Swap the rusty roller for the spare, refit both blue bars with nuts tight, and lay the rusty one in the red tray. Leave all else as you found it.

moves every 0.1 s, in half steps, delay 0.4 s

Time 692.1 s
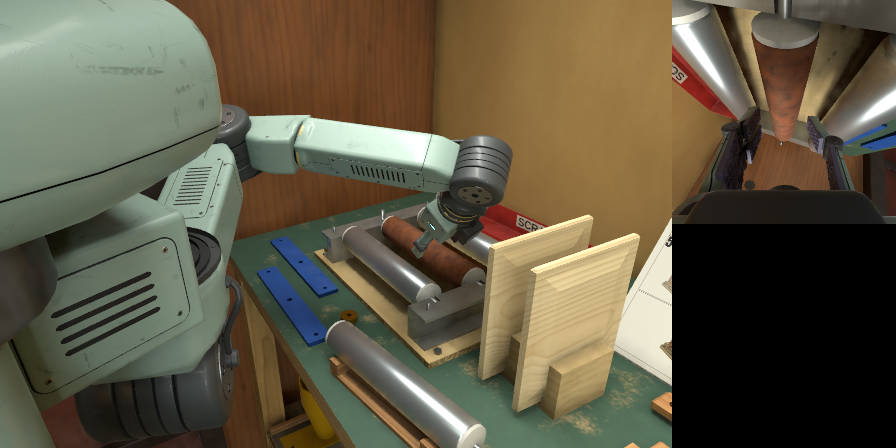C524 R536593432493573568415531458060e454543417

R498520518
R498516516
R498510510
hold
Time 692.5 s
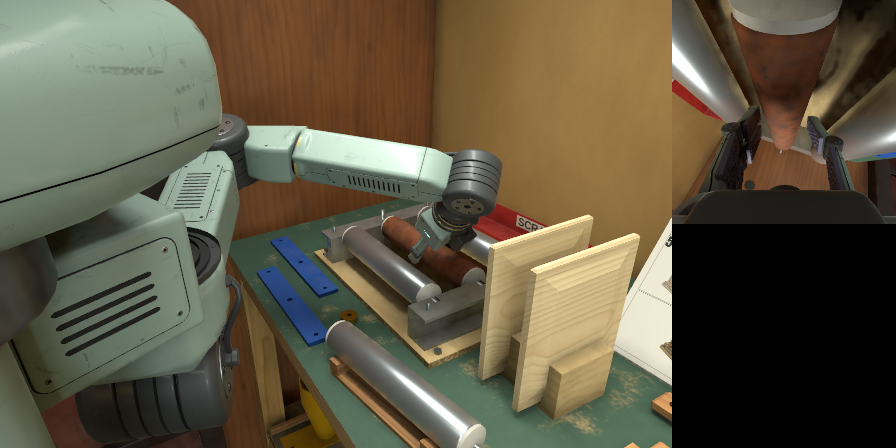C524 R535600438493573568415531458060e452546418

hold
hold
R500500500500502500460
R500500500500500500460
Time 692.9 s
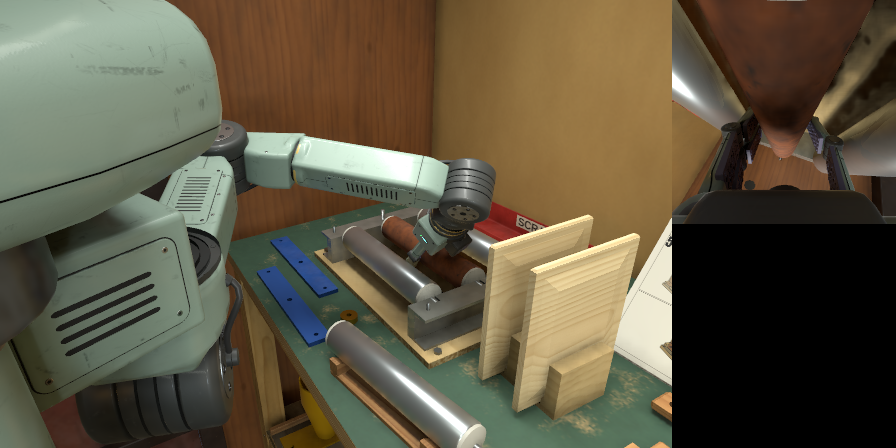C524 R535603441493573568415531458060e451548418

R500498500500500500460
R501500499500500500460
R500500500500500500490
R500500500500500500490
R500500500500500500490
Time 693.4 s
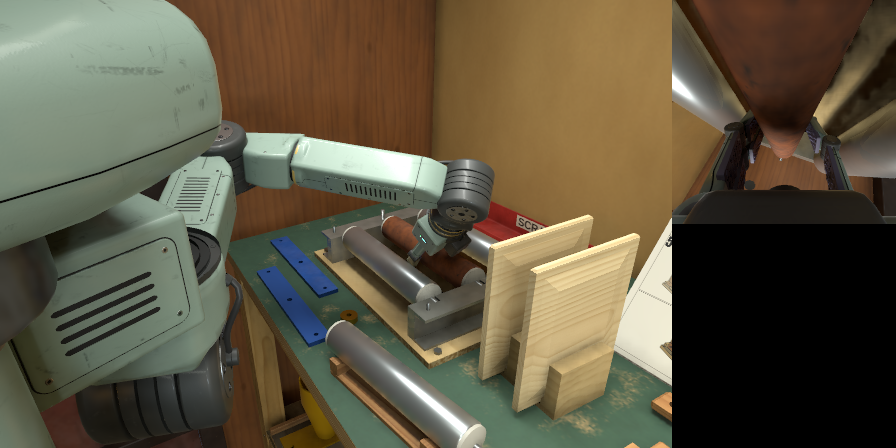C524 R535603441493573568415531458052e451548418

hold
R500490500
R500470500
R503448500
